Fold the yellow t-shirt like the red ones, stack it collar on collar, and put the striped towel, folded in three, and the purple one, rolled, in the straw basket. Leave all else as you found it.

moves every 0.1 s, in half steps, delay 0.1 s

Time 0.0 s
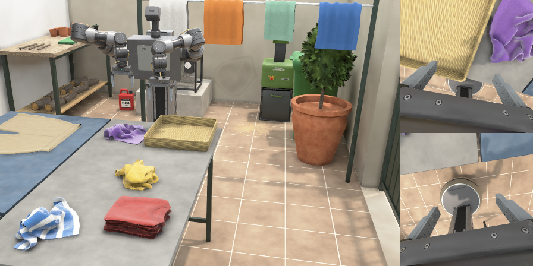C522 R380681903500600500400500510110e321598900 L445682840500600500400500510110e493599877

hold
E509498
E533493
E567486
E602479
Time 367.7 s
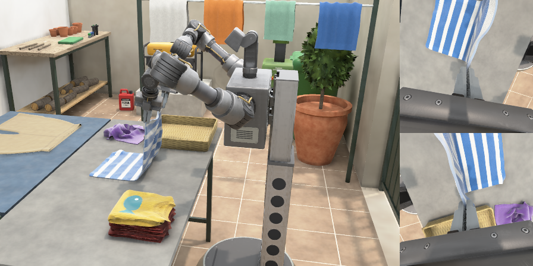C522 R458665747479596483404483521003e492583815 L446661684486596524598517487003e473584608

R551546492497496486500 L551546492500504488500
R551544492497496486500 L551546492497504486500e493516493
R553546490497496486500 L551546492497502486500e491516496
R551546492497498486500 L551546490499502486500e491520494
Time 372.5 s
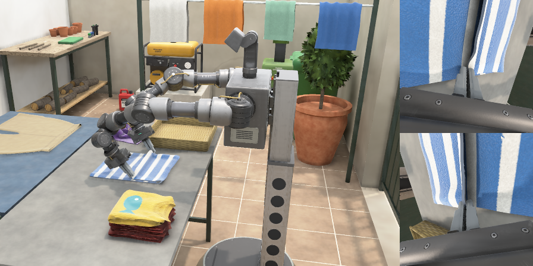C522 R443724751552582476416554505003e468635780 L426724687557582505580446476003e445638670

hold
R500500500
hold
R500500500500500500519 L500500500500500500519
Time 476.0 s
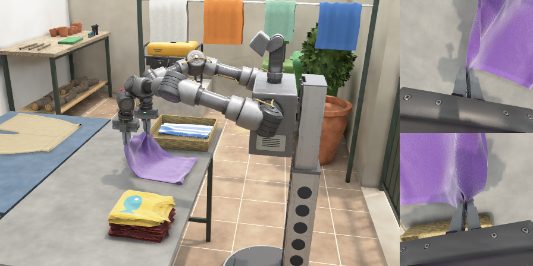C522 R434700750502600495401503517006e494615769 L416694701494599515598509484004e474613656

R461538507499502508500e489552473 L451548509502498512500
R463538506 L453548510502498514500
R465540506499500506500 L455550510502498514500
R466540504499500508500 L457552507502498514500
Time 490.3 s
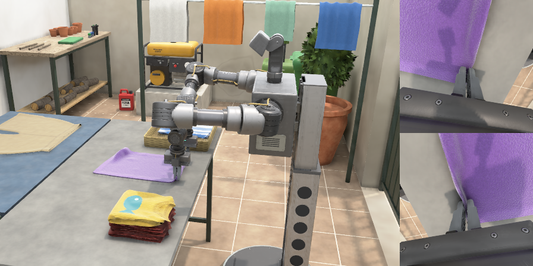C522 R485727734498600495402499517006e496630791 L477726686499600507598502483005e469630628

R532480497499500494500 L529482493499500494490
R530480497499500494500 L525482494499500494500
R526482498499500494500 L523484494499500492500
R520484497499500494500 L519486495499500492500
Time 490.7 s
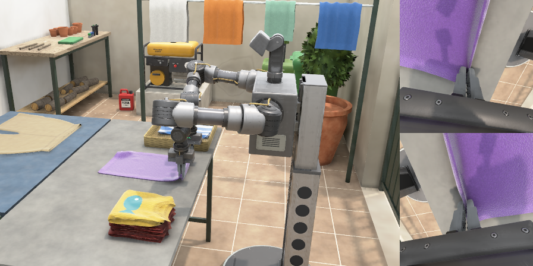C522 R491723733502600494402503517005e496628792 L483723685503600506598498483004e469627627

R516488497497500492500 L515488495499500492500
R512492498496498490500 L510492498499500492500
R506496501498498488500 L506496499498502488500
R500498502497498484500 L500498500497502482500
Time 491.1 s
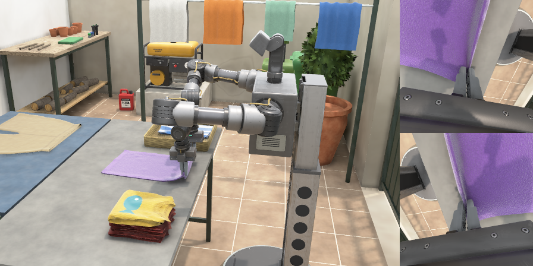C522 R494721732508599492402509517005e497628793 L485721684509599505598492482004e469627626

R498498500496498478500 L498498500496502476500
R496498501496498474500 L496498501496502474500
R496498501495498472500 L496498501496502474500
R494498501495498472500 L494498501496502474500
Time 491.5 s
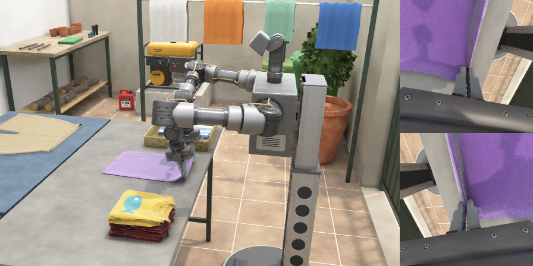C522 R493721732525596489405526515005e496629793 L484720684526596502595474481004e469628627

R494500501496498474500 L494500501496502474500
R492500501496498474500 L492500501496502474500
R492500503496498474500 L492502499493502473500e498506537
R492502503496498474500 L492502499493502473500e499506543
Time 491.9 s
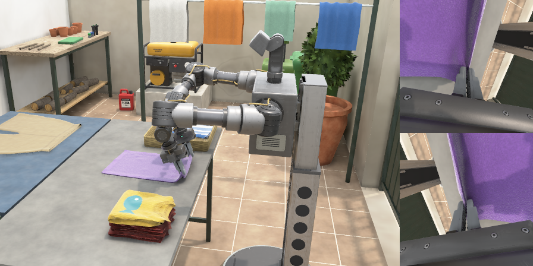C522 R491720733542589486411544512005e495631788 L483720685544590499588456481004e469630632

R492506503498498474500 L492504501494502475500e498510545
R490508502497498472500e486508444 L490508502496502474500e499514555
R488510502495498472500e484504434 L488510500496502474500
R488512502496498474500e485506427 L488512500496502474500
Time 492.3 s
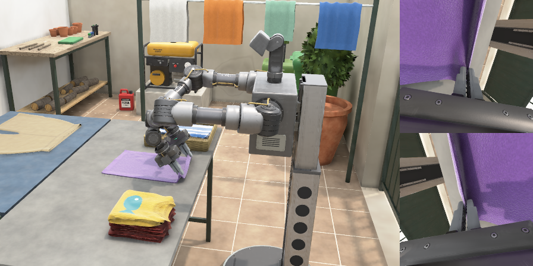C522 R489722733559579484421561510005e492633777 L481722685560580495578440482004e469633643

R487514504496498476500e490516417 L488514502494502475500e513514587
R487514504496498476500 L488514502494502477500
R488512502497500480500 L486512502497502480500
R493508497498500486500 L492510501498502486500
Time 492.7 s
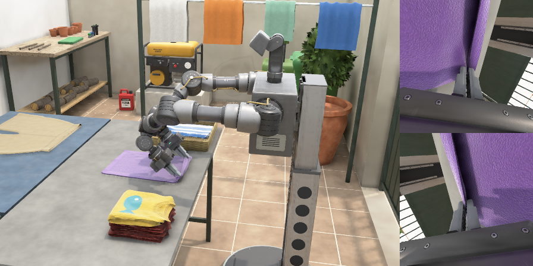C522 R487725734571568482432573507005e491638760 L478724686573568492567427483004e473637660

R497502496499500492500e500504476 L494504501499500492500
Re501498494 L498502500499500496500
R502500502500500498500 L502500500
L502500500
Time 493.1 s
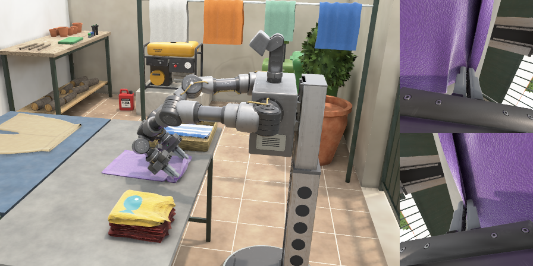C522 R486725733574565482435575506005e491638757 L477725686575566492564425483004e474639666

hold
hold
hold
R504498501500500502500 L504496499500500502500
R506494501503500504500 L508494499499500504500
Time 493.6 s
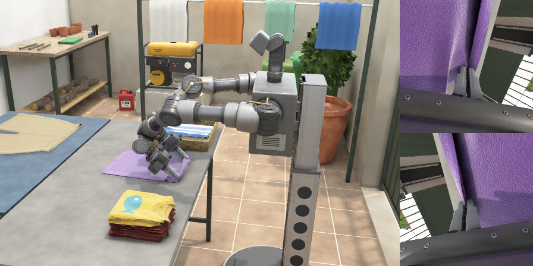C522 R486725733574565482435575506005e491638757 L477725686575566492564425483004e474638665

R510488500503500506500 L513488496499500506500
R514482500502500510500 L519482495502500510500
R516478499502500514500 L520476497502500514500e481468426
R514476498503500516500 L518476497503498516500e487466427
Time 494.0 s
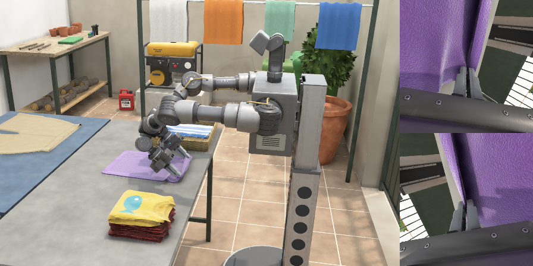C522 R488723733570570483430571508005e491634767 L480722685571570492568429483004e471634653

R512480498503500516500 L514480498503498516500e491474439
R506482499503500516500 L508482499503498516500
R504488499503500516500 L506490499502500514500
R500492500502500512500 L500492500502500512500
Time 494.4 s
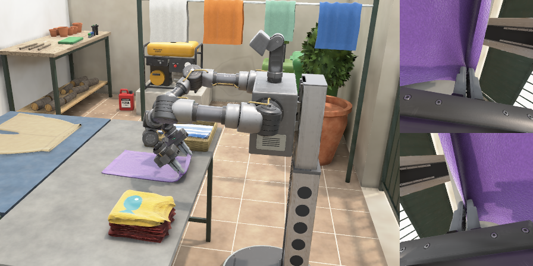C522 R490719733561577485423563509005e492630777 L483718685563578494576438483004e469629642

R494498503501500504500 L494498501501500504500
R487500504499500496500 L486500502499500496500
R478502504499500492500 L476502502499500492500
R474504504499500492500 L472504503499502492500
